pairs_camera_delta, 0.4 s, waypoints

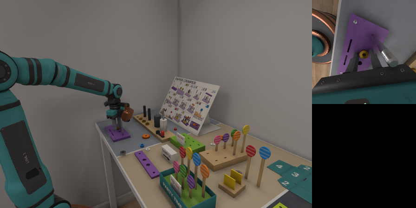R -233 139 1070, 4 95 30, 44 -29 85, 33. Base. Camera 1281, -4 -95 -31

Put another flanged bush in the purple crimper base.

position x=+5 y=-36 z=-10 rotation rx=+0.2 ry=-1.7 rz=-0.7
